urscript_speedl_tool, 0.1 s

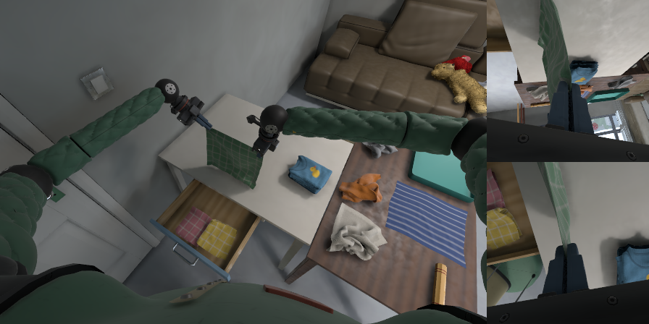R 68 661 522, -13 98 12, 54 -3 84, 2. L -148 642 658, 66 74 -13, 51 -31 80, 2. Base. Head 6 53. Camera 1688, 0 81 59, 100 0 0

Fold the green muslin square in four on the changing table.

speedl(in_tool([-0.009, 0.063, 0.029, 0.13, -0.05, -0.01]), a=5) # right
rq_move(254) # right
speedl(in_tool([0.029, 0.055, 0.040, 0.00, 0.00, 0.00]), a=5) # left
rq_move(242) # left
set_base([0.000, 0.000, 0.00])
set_head([0.00, 0.00])
